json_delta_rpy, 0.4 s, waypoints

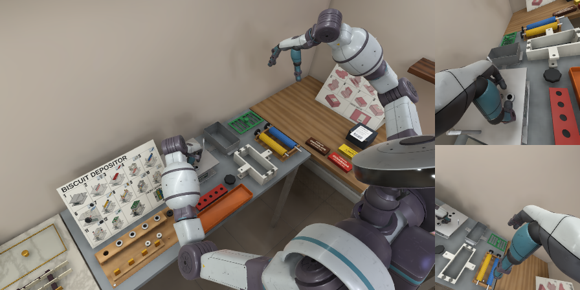R 623 -356 1397, 0 0 -100, 100 0 0, 119, tips 21 -14 152, 30 130 154, 6 130 155. L 744 22 951, -13 -2 -99, -50 86 5, 21, tips 24 -29 134, 25 -87 135, 8 -54 92. Base. Camera 27 564 2052, 50 -47 -73, -66 -75 4

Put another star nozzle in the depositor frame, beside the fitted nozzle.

{"right": {"position": {"x": -0.6, "y": 0.0, "z": 0.1}}, "left": {"position": {"x": -12.3, "y": 66.7, "z": 39.1}, "rotation": {"roll": 0.2, "pitch": -1.0, "yaw": -0.4}, "grip": 0.18, "thumb": {"thumb_x": -0.4, "thumb_y": 0.5, "thumb_z": -0.3}, "index": {"index_x": -0.4, "index_y": 0.6, "index_z": -0.2}, "middle": {"middle_x": 0.0, "middle_y": -0.1, "middle_z": -0.3}}, "base": {"forward": 0.1, "left": 0.0, "turn_left": 0.0}}
